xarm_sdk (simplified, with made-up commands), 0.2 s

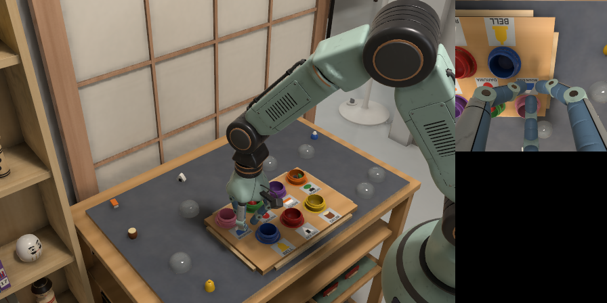R 187 -384 91, -1 -1 -100, 87 -49 0, 15, tips 0 -16 146, 13 8 147, -13 8 146. Base. Camera 727 209 861, -51 -63 -58, -78 63 0
arm.set_servo_cartesian([187.1, -384.3, 91.1, -179.9, 0.7, 60.9])
arm.set_gripper_position(89)
arm.move_thumb(0.0, -15.6, 146.4)
arm.move_index(13.2, 7.9, 146.7)
arm.move_middle(-13.4, 7.6, 146.5)
base.move(0.0, 0.0, 0.0)

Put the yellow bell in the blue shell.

arm.set_servo_cartesian([237.4, -368.2, 91.0, -180.2, 0.3, 60.9])
arm.set_gripper_position(88)
arm.move_thumb(0.0, -15.2, 146.5)
arm.move_index(13.0, 8.0, 146.6)
arm.move_middle(-13.1, 7.9, 146.6)
